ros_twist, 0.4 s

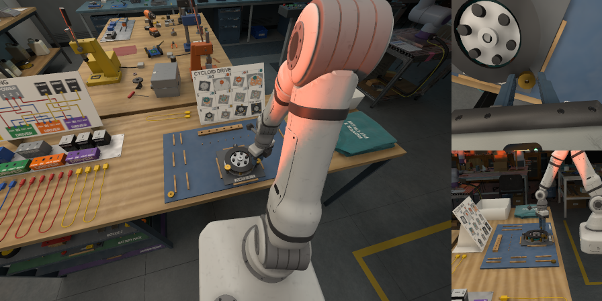R 418 -55 75, 1 0 -100, 52 -85 0, 35. Base. Head -6 52. Camera -2 141 708, 61 -7 -79, -11 -99 0

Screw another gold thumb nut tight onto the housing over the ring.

twist: {linear: {x: -0.001, y: 0.000, z: -0.001}, angular: {x: -0.02, y: 0.01, z: 2.07}}
gripper: {position: 0.035}
cmd_vel: {linear: {x: 0.000, y: 0.000}, angular: {z: 0.000}}
head: {pan: 0.00, tilt: 0.00}
